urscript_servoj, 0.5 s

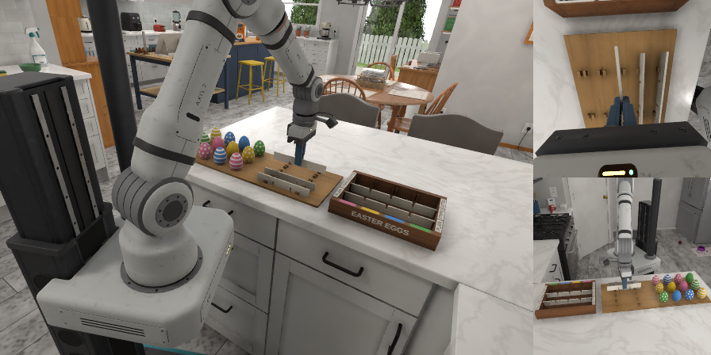R joints -59 23 108 0 49 80, 315 426 72, 0 0 -100, -35 -94 0, 3. Torso joints 508. Base. Camera 322 -434 475, -11 87 -48, 99 15 6
servoj([-1.0312, 0.4072, 1.8839, -0.0016, 0.8495, 1.3912])
rq_move(247)
set_torso([0.508])
set_base([0.000, 0.000, 0.0000])

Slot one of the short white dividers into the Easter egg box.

servoj([-0.8766, 0.4399, 1.8020, -0.0052, 0.9185, 0.8814])
rq_move(254)
set_base([0.000, 0.000, -0.0004])
